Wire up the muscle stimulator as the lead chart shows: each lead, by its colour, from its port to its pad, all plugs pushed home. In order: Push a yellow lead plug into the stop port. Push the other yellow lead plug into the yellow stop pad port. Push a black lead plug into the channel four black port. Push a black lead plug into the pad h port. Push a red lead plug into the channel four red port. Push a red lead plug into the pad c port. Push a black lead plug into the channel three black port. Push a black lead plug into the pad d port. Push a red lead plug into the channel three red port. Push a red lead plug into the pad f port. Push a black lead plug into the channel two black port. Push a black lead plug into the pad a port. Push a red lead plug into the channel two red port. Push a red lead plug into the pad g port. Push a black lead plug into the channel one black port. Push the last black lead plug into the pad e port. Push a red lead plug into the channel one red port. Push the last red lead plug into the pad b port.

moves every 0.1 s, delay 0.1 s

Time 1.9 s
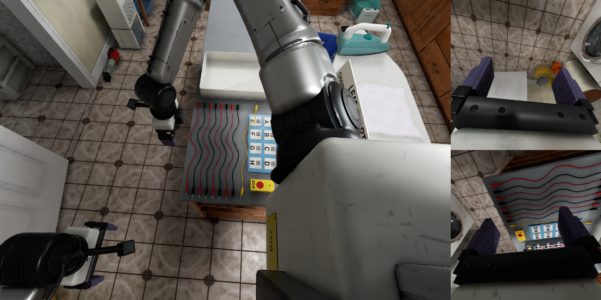C566 R459645332500600500506500600094e500543376 L429634244500600500493500400094e437591163 E414566

hold
R500493500 L500495500
R500481500 L500487500
R500467500 L500477500
R500456500 L500470500
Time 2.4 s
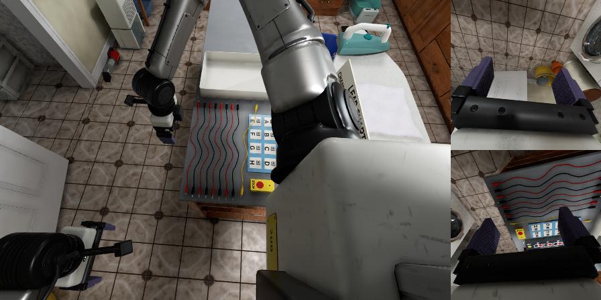C566 R459637332500600500506500600094e505540377 L430628244500600500494500400094e436588163 E414566

R500449500 L500465500
R500447500 L500463500
R500447500 L500463500
R500447500 L500464501e497470500
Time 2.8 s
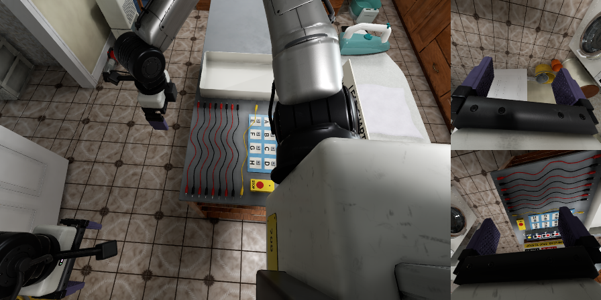C566 R459614332500600500506500600094e517532377 L430612244500600500493500400094e435579163 E414566

R500454500e518488498 L500469500e498468500
R499465500e508496498 L499476500e499478500
R500479500e507495498 L500486500
R500491500 L500494500
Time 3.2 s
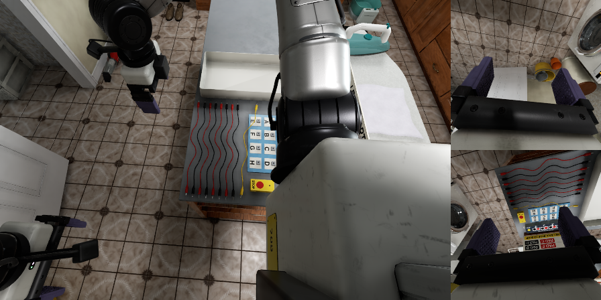C566 R459598332500600500506500600094e523529377 L429602244500600500493500400094e434569164 E414566

hold
hold
hold
B500500498
B500500494
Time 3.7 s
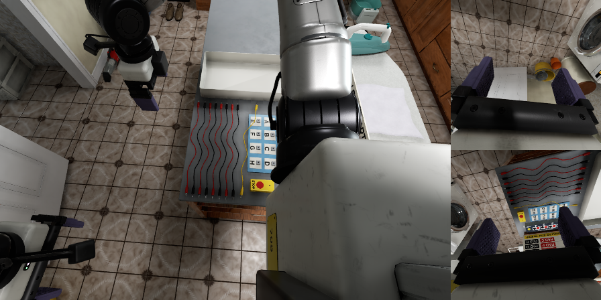C566 R459598332500600500506500600094e524528376 L429602244500600500493500400094e434569164 E414566

B500500489
B500500483
B500500477
B500500471
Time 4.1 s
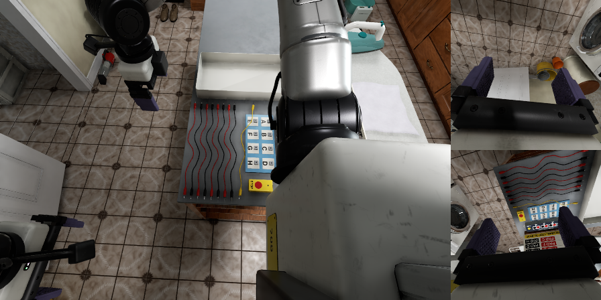C566 R460598334500600500508500600094e527528377 L430602246500600500492500400094e432569167 E414566

B500500465
B500500460
B499500456
B499500451
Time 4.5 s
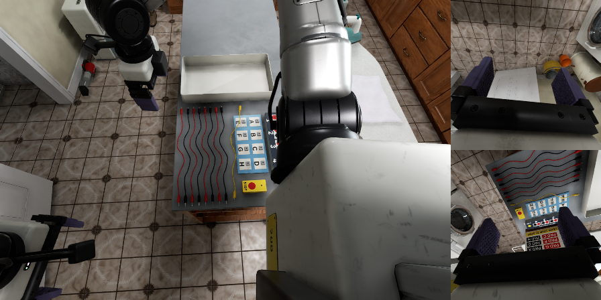C566 R461596333500600500510500599094e530526374 L428600246500600500489500401094e428567167 E414566

B500500446
B500500442
B500500437
B500500433
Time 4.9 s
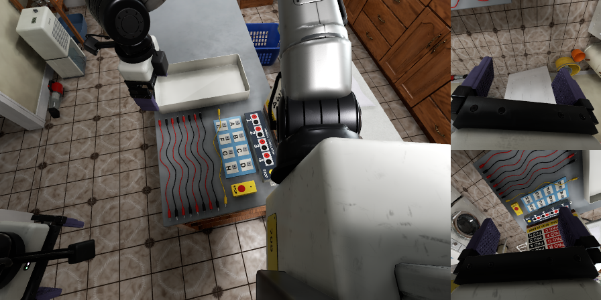C566 R465596333500600500511500599094e536527374 L432600247500600500489500401094e431568169 E414566

B500500430
B499500428
B499500425
B500499422
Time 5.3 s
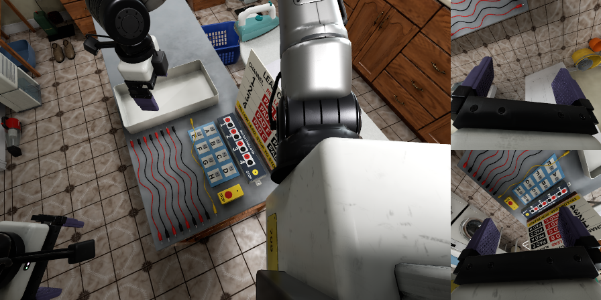C566 R463598332500600500514500599094e536528371 L428602246500600500486500401094e425569169 E414566

B500499420
B499500418
B499500418
B500500417
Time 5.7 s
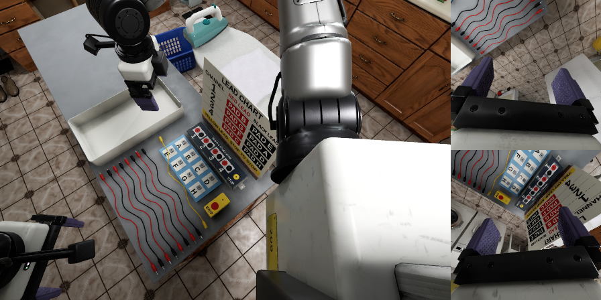C566 R466598337500600500513500599094e539528377 L432602251500600500487500401094e429569174 E414566

B500500416
B500500416
B500499416
B500499417
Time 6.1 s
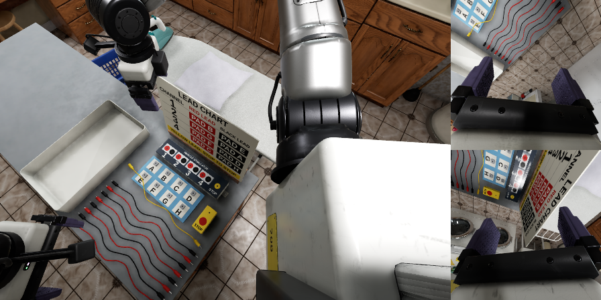C566 R464596333500600500513500599094e536526372 L428600247500600500486500401094e425567170 E414566

B500500418
B500500420
B500500422
B500500424
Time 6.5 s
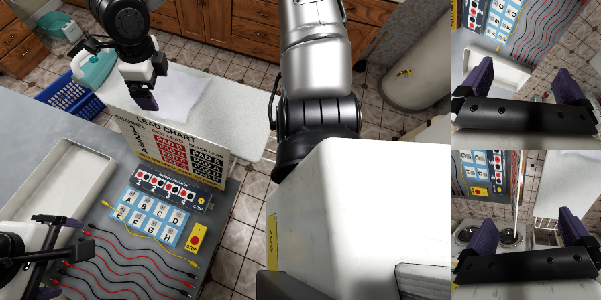C567 R464599336500600500514500599094e537529375 L429602250500600500486500401094e425570173 E414566

B500499427
B500499430
B500500434
B500500437
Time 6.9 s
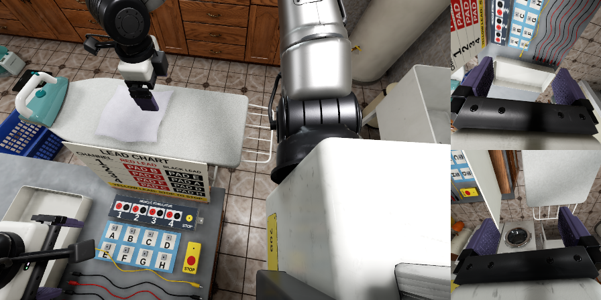C565 R462599335500600500512500599094e533529375 L428603248500600500488500401094e426570170 E414566

B500500441
B500500446
B500500450
B500500455
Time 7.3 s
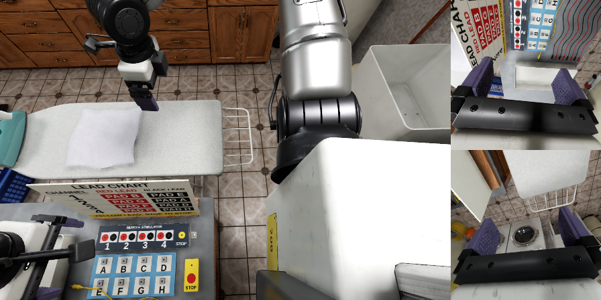C565 R465594333500600500511500599094e535525373 L431598246500600500488500401094e431566167 E414566

B500500461
B500500466
B500500470
B500500476
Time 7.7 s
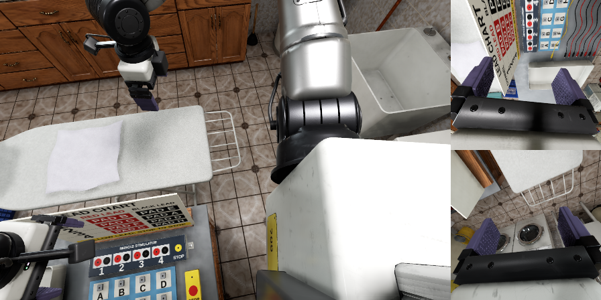C566 R461597334500600500509500600094e529527376 L429601246500600500491500400094e431568167 E414566

B500500482
B500500488
B500500494
hold
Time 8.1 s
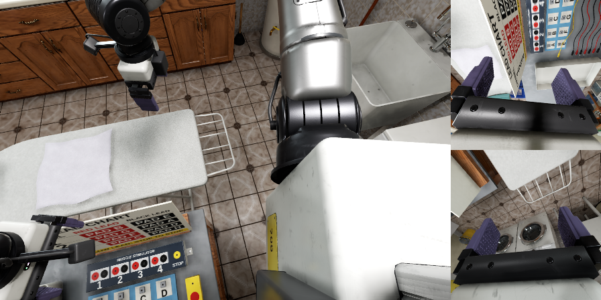C566 R460596333500600500508500600094e525526376 L429600246500600500491500400094e432567165 E414566

hold
E501500
E510500
E528501
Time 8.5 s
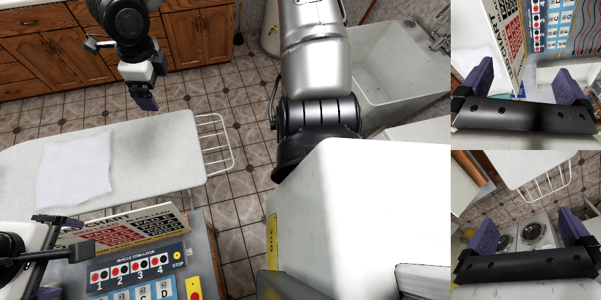C566 R459596333500600500508500600094e525526376 L429600245500600500492500400094e432567165 E415566

E551501
E576501
E599502
E621502
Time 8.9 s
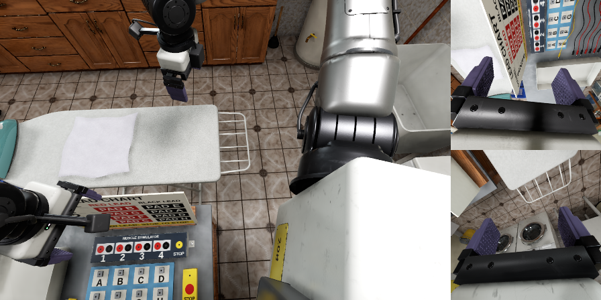C567 R476597337500600500527500596094e549527366 L429600256500600500473500404094e417568177 E431566

E640503
E655503
E667504
E674504
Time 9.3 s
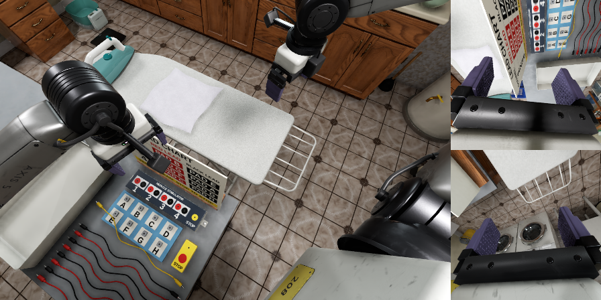C567 R536597336500600500574500567094e613527322 L453601294500600500426500433094e400568233 E469567

E678504
E677503
E671503
E661503
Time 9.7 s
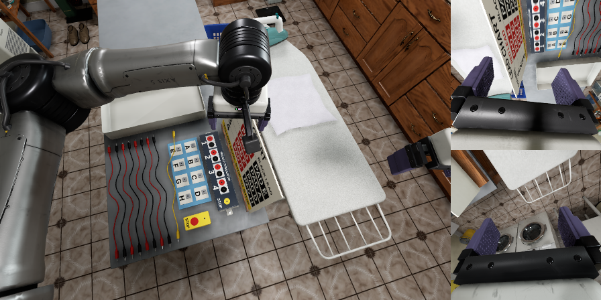C568 R598595276500600500600500496094e643526212 L508599303500600500400500504094e428567296 E513568

E647503
E630503
E609502
E586502
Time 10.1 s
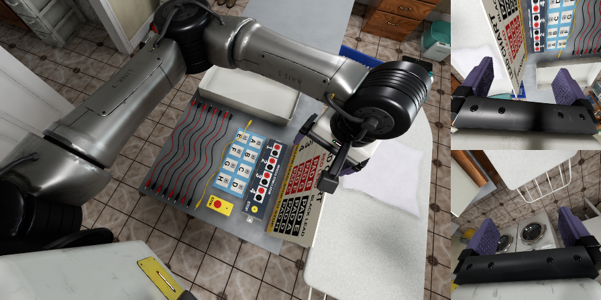C569 R602595211500600500576500435094e598525133 L549599287500600500424500565094e482566332 E548569

E561501
E535501
hold
hold
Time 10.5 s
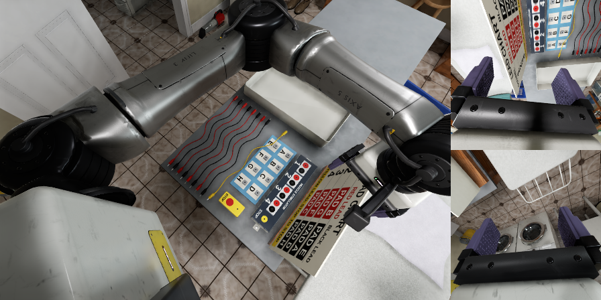C569 R592596182500600500552500415094e564527109 L565600271500600500448500585094e515568334 E560569

hold
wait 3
E498500
E482500
E453500
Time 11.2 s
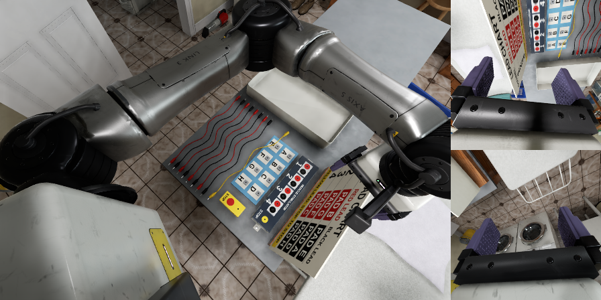C569 R591596181500600500551500414094e562527108 L565600270500600500449500586094e516568334 E559569

E419500
E392500
E381500
E387500
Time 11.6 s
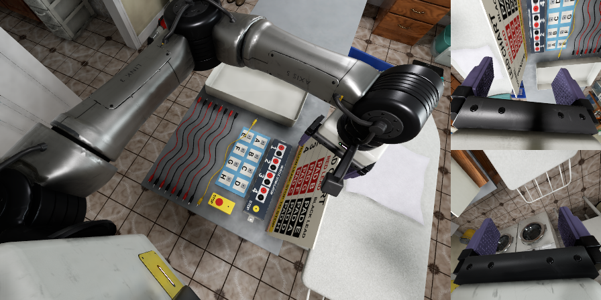C569 R601595207500600500573500432094e594525129 L552599285500600500427500569094e487566333 E536569

E409500
E444500
hold
hold
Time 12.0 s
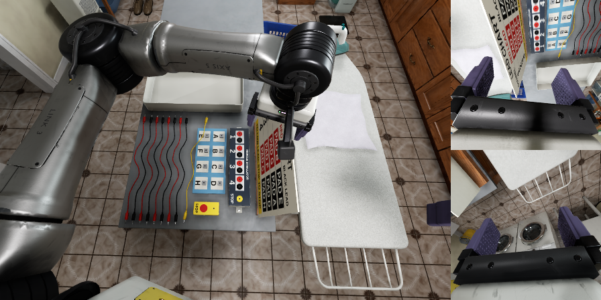C569 R608597252500600500594500467094e633527178 L531601304500600500406500533094e452568321 E518569

hold
hold
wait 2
L490503503502502500460
L479507507505504500460
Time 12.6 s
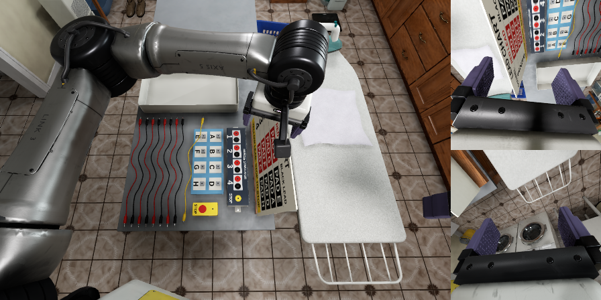C569 R608597256500600500595500470094e635527182 L528601305500600500405500531094e448568320 E517569

L469511510510507500460
L462515512515512500500
L456521514518515501500
L453526516519517502460
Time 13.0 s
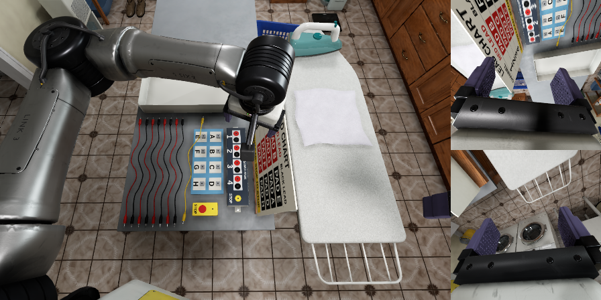C569 R608597256500600500595500470094e635527182 L514606310502598518410493543081e431569320 E517569

L454532516518519505460
L455536515515519507460
L457541513510519509463
L459545512505520511500
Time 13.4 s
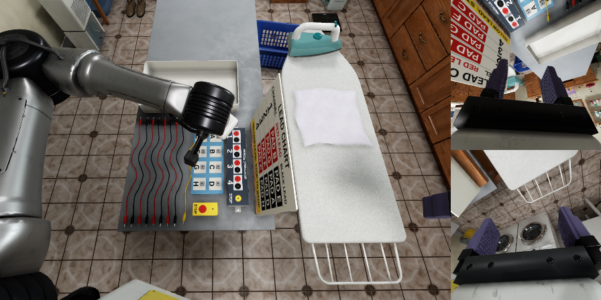C569 R608597256500600500595500470094e635527182 L494621317503591541427474563045e410575316 E517569

L464549510498519513500
L470552508493518513500
L477553507487517512500
L484553506483516512500
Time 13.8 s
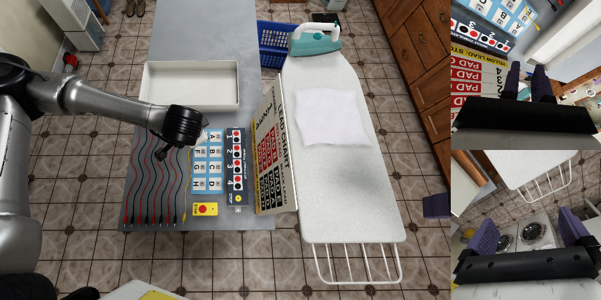C569 R608597256500600500595500470094e635527182 L479644321498593536454467583021e401581311 E517569

L491553506480515510500
L497551504478513508500
L499542502482510505500
L501534500486507503500e522504507
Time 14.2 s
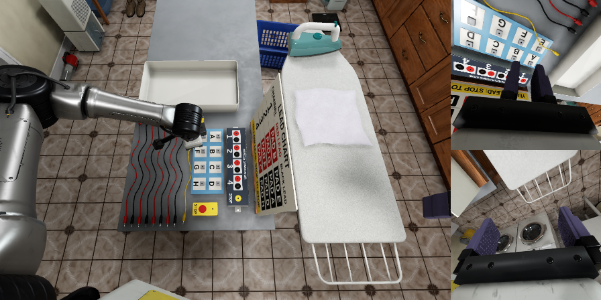C569 R608597256500600500595500470094e635527182 L475667324489599508477490597021e407588312 E517569

L500528500491504502500e526490511
L500523503496502501500e521492508
L499519501e512501503
L499514499e507504501
